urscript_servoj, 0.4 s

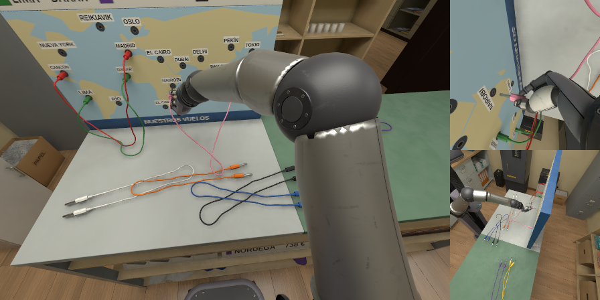R joints 140 -6 25 79 21 -16 143, 650 108 175, 78 62 -5, -7 1 -100, 3, tips 11 28 105, 13 50 106, 6 37 54, -8 36 48. Torso joints 670. Base. Head -6 49. Camera 129 -8 490, 66 -7 -75, -10 -99 0
servoj([2.4451, -0.1030, 0.4370, 1.3709, 0.3606, -0.2794, 2.5045])
rq_move(246)
set_thumb([0.011, 0.028, 0.105])
set_index([0.013, 0.050, 0.106])
set_middle([0.006, 0.037, 0.054])
set_ring([-0.008, 0.036, 0.048])
set_torso([0.670])
set_base([0.000, 0.000, 0.0000])
set_head([-0.1001, 0.8504])

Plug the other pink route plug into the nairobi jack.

servoj([2.4186, -0.1200, 0.4159, 1.3081, 0.3641, -0.3184, 2.5190])
rq_move(255)
set_thumb([0.013, 0.037, 0.103])
set_index([0.015, 0.040, 0.103])
set_ring([-0.008, 0.036, 0.047])
set_base([0.000, 0.000, -0.0001])
